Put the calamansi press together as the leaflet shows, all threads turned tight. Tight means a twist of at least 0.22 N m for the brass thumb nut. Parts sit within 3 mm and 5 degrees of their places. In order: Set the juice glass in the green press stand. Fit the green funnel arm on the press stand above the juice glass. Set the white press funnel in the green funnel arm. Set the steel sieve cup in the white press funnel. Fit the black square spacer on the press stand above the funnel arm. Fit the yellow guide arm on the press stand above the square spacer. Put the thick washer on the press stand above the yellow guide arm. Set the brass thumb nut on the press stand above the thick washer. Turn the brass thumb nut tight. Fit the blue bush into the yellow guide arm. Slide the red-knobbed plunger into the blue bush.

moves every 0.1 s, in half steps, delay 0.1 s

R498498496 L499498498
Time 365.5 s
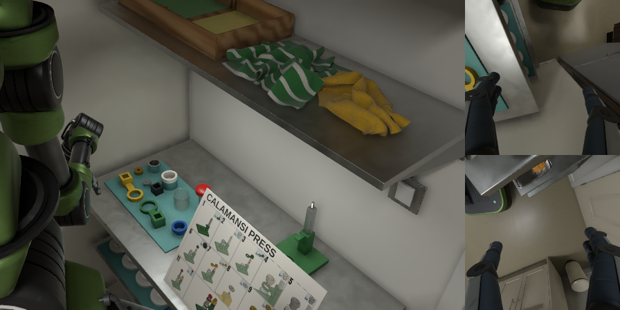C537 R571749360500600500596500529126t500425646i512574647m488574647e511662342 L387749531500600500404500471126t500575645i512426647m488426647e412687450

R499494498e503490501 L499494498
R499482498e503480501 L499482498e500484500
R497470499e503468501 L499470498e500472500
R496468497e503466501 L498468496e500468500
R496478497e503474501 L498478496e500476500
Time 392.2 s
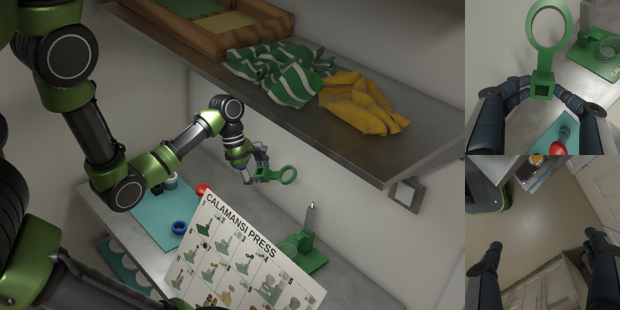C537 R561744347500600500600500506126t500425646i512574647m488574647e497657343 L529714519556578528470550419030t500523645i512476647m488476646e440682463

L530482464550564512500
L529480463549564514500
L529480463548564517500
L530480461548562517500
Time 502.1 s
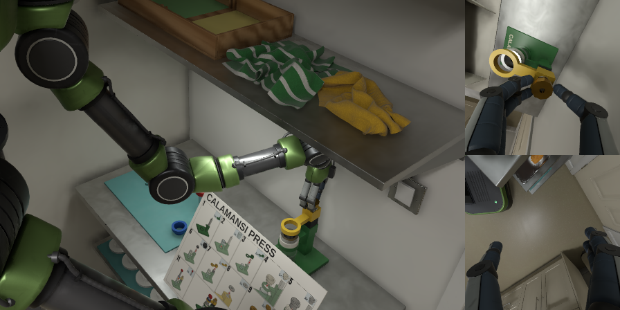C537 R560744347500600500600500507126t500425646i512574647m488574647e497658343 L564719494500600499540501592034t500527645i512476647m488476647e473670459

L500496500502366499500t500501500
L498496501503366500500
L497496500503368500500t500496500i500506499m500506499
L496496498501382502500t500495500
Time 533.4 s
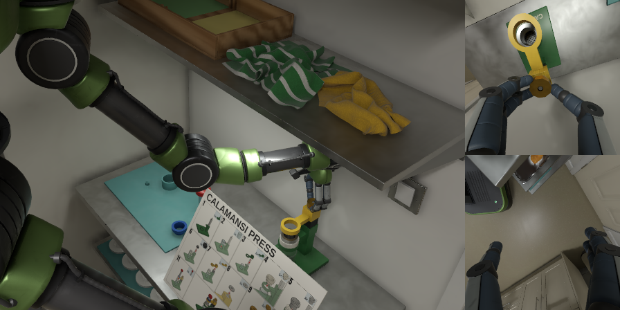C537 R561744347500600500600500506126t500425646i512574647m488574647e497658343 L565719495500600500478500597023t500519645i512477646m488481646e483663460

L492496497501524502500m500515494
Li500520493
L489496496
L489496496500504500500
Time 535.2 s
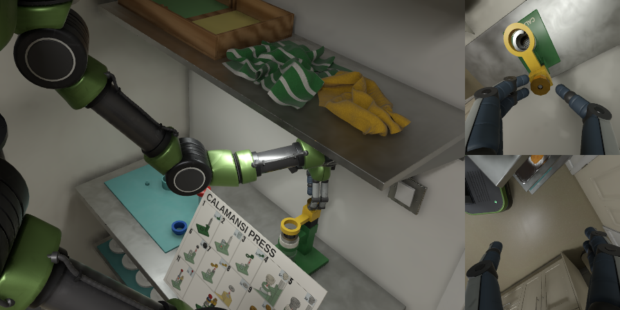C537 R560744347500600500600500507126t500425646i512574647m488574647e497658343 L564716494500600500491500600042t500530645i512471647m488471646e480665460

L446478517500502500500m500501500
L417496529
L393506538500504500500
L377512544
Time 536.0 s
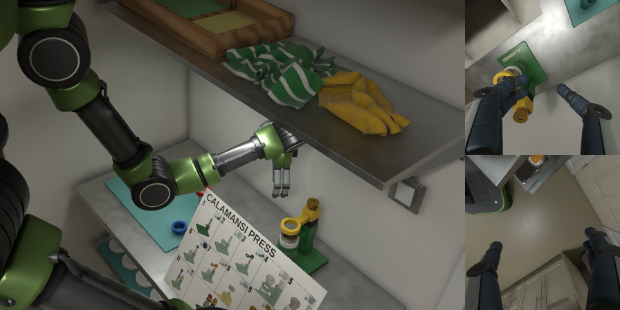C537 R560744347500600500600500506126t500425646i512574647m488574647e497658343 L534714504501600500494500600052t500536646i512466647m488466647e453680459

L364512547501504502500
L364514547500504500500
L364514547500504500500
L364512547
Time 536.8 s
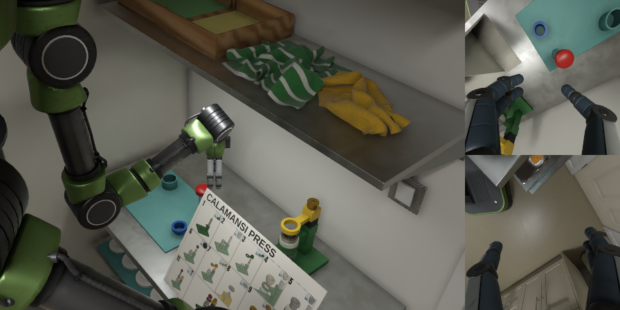C537 R560744347500600500600500506126t500425646i512574647m488574647e497657343 L491718519500600500499500600060t500539646i512462647m488462647e424685448

L380554523
L403582504
L429602484500502500500
L457618465
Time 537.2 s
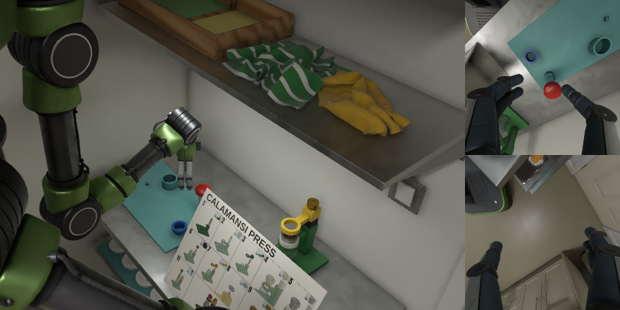C537 R560744347500600500600500506126t500425646i512574647m488574647e497657343 L472728522500600500501500600060t500539646i512462647m488462647e415684439

L479622454
L494616453
L501600457
L502574469
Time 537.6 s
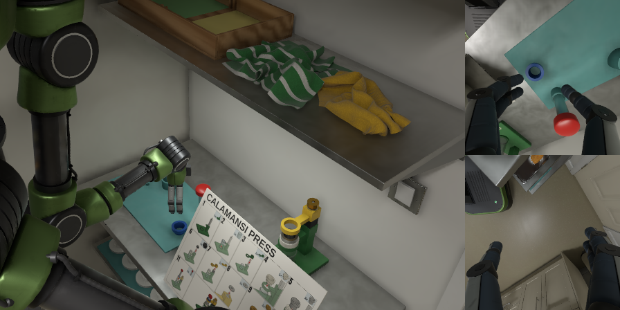C537 R560744347500600500600500506126t500425646i512574647m488574647e497657343 L469747516500600500501500600060t500539646i512462647m488462647e410683434

L502550477
L500526487
hold
hold
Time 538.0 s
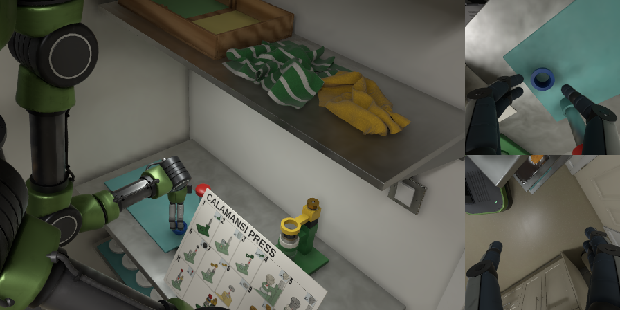C537 R560744347500600500600500506126t500425646i512574647m488574647e497657343 L470756512500600500501500600060t500539646i512462647m488462647e409683434

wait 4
L500500500
hold
hold
hold
L498506501
L498514504
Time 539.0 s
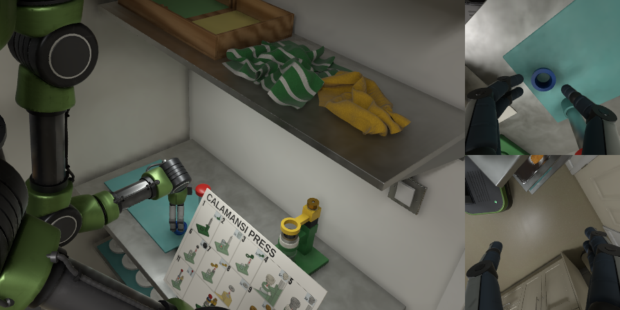C537 R560744347500600500600500506126t500425646i512574647m488574647e497657343 L470756512500600500501500600060t500539646i512462647m488462647e410683434

L500528506
L500536506t500496500i500504500m500504500
L500536503t500495500i500505500m500505500
L498530501t500495500i500505500m500505500
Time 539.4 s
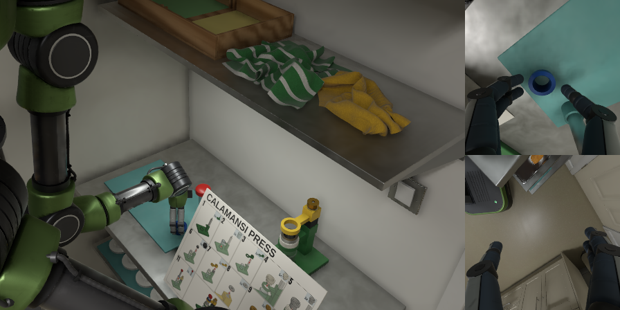C537 R560744347500600500600500506126t500425646i512574647m488574647e497657343 L470761513500600500501500600055t500537646i512464647m488464647e411683436

Lt500495500i500505500m500505500
Lt500495500i500505500m500505500
L499502498t500495500i500505500m500505500
Lt500494500i500505500m500506500
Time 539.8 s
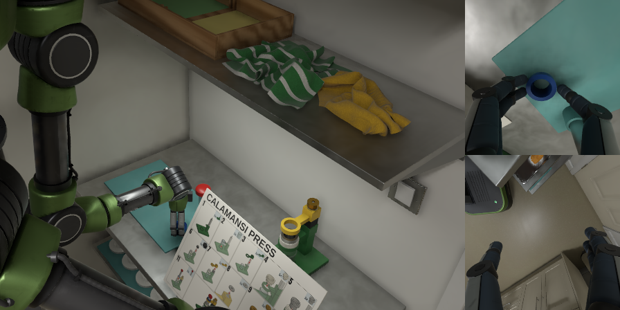C537 R560744347500600500600500506126t500425646i512574647m488574647e497657343 L470764513500600500501500600046t500532646i512469647m488469647e411683436

Lt500499500i500506500m500506500
L497498500t500496499i500503499m500503499
L497490500t500491497i500506498m500506498
L497480500t500485496i500508498m500508498
L500472500i500510498m500510498
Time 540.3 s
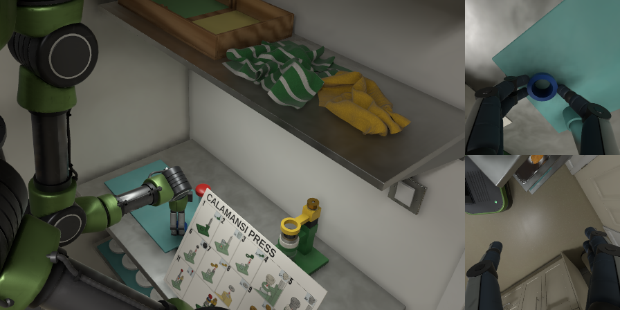C537 R560744347500600500600500506126t500425646i512574647m488574647e497657343 L470763513500600500501500600042t500530646i512471647m488471647e411683436

L500470500
L499478498i500511497m500511497
L497486500
hold
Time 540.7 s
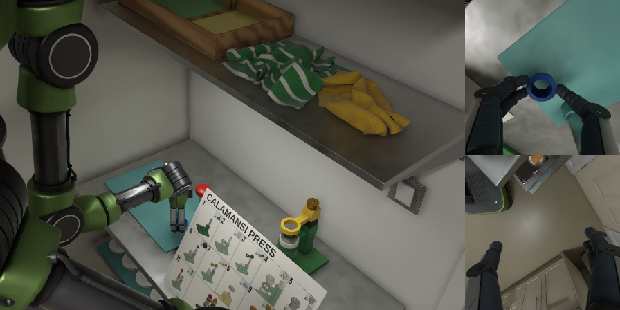C537 R560744347500600500600500506126t500425646i512574647m488574647e497657343 L470759513500600500501500600041t500529645i512471647m488471647e411683435

hold
hold
L498490501
L500476503
L502452509
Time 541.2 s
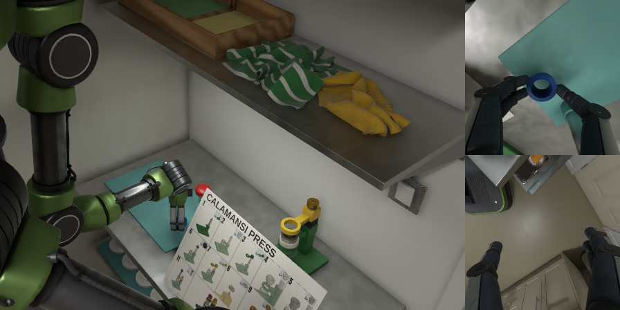C537 R560744347500600500600500506126t500425646i512574647m488574647e497657343 L470758513500600500501500600040t500529645i512471646m488471646e411683435

L503428513
L504406520
L505392522
L507384523
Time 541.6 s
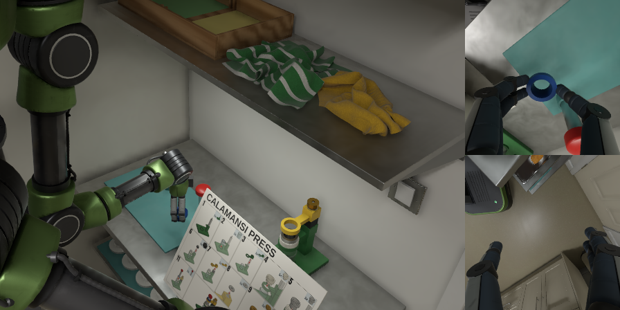C537 R560744347500600500600500506126t500425646i512574647m488574647e497657343 L471746515500600500501500600040t500529645i512471646m488471646e411683435

L508384522
L518386518
L533392514
L564408504500498500500
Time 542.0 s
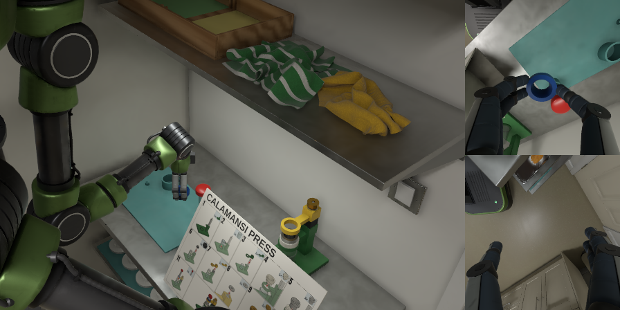C537 R560744347500600500600500506126t500425646i512574647m488574647e497657343 L473728519500600500501500600040t500529645i512471646m488471646e415684439

L590430492500496500500
L615456481498494501500
L627476473500494500500
L634488470500494500500
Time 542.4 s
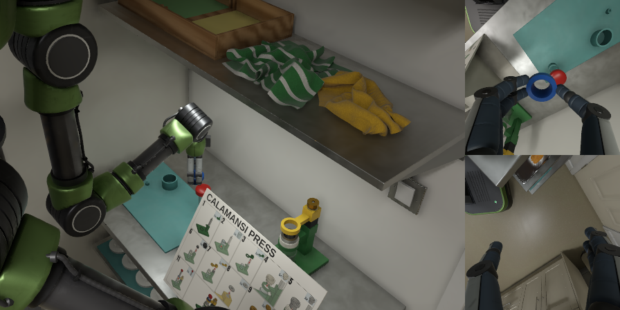C537 R560744347500600500600500506126t500425646i512574647m488574647e497657343 L488717518500600500499500600040t500529645i512471646m488471646e425685449

L636494465500494500500
L637494460499492498500
L633494452499492498500
L628494443499492498500
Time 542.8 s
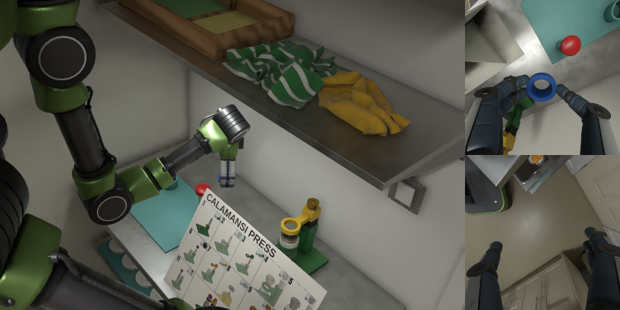C537 R561744347500600500600500506126t500425646i512574647m488574647e497657343 L508716514500600500496500600040t500529645i512471646m488471646e436684455

L626494435500492500500
L619494424500492500500
L615494415502490499500
L607496409500490497500
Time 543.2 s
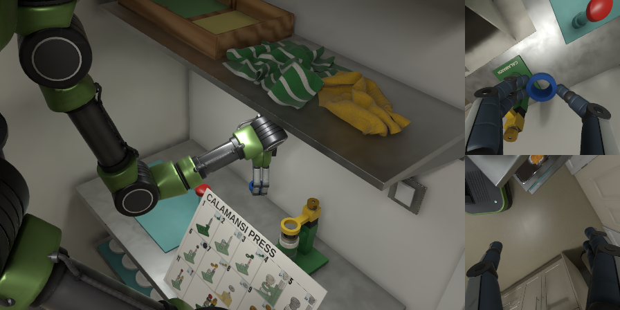C537 R561744347500600500600500506126t500425646i512574647m488574647e497657343 L529716505499600500491500600040t500529645i512471646m488471646e451680459

L597500407500492497500
L572512409499492498500
L546522416
L521526432
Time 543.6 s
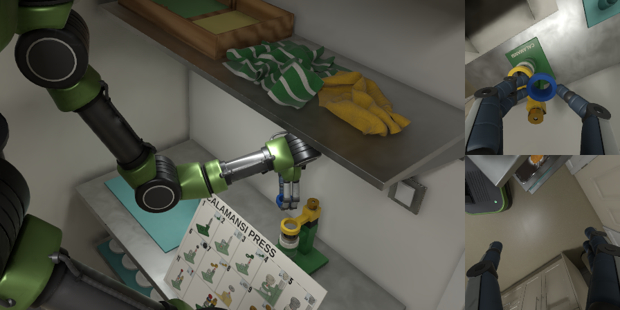C537 R561744347500600500600500506126t500425646i512574647m488574647e497658343 L547716489500600501485499599040t500529645i512471646m488471646e466675455

L505522454499498498500
L498514476
hold
L497502497
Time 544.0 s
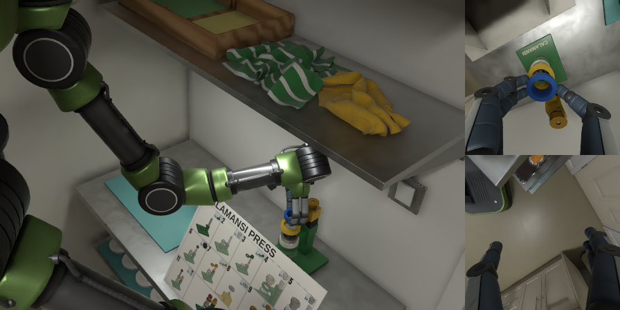C537 R561744347500600500600500506126t500425646i512574647m488574647e497658343 L549720482500600500484500599040t500529645i512471646m488471646e466675454

hold
hold
hold
L496504501
L496510501497500500500
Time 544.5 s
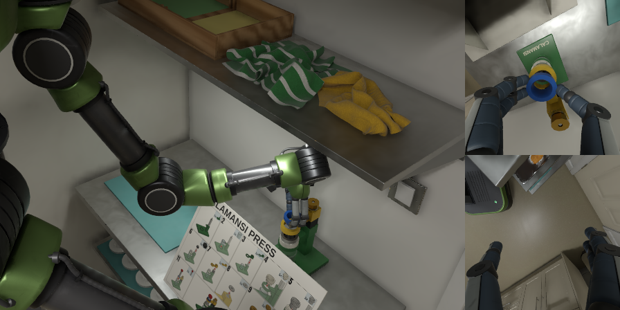C537 R561744347500600500600500506126t500425646i512574647m488574647e497658343 L549720481500600500484500599040t500529645i512471646m488471646e466675453

L496516501
L497518503
L498518501499500498500
L497518500
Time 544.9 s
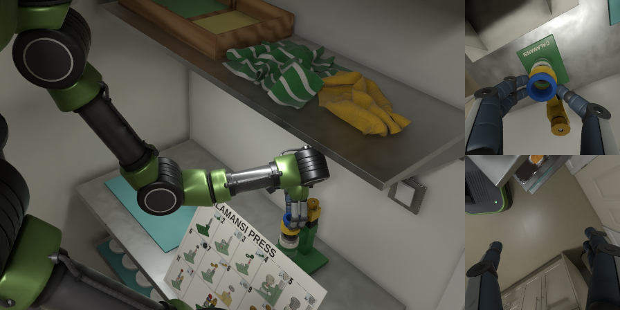C537 R560744347500600500600500506126t500425646i512574647m488574647e497658343 L549723481500600499484501599040t500529645i512471646m488471646e466675454

L499518498
L499516498
L499510498
hold
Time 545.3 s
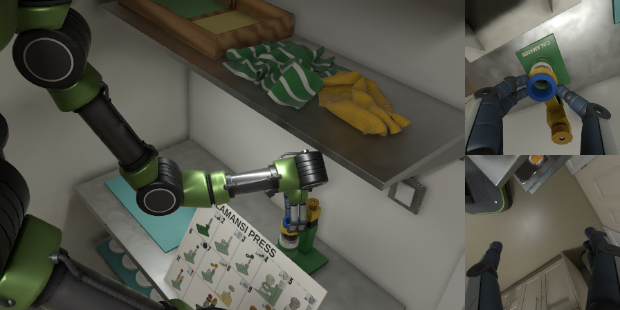C537 R561744347500600500600500506126t500425646i512574647m488574647e497658343 L549726481501600498484502599040t500529645i512471646m488471646e465675454

hold
hold
Lt500490498i500508499m500508499
L499500498t500497500i500503500m500503500
Lt500501500i500499500m500499500
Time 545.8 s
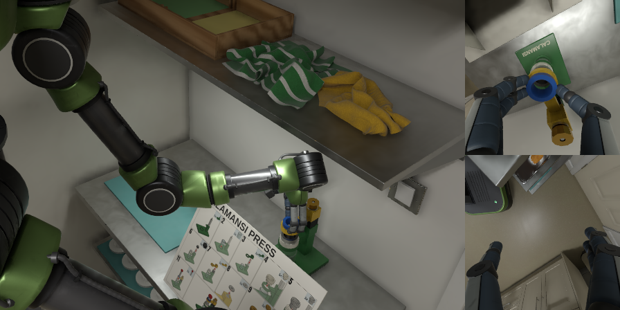C537 R560744347500600500600500506126t500425646i512574647m488574647e497657343 L549726481501600498484502599040t500529645i512471646m488471646e465675454

L497496500t500502500i500498500m500498500
L497488500t500503500i500497500m500497500
L497476500t500504500i500496500m500496500
L497452500t500506500i500494500m500495500
L495434504i500496500
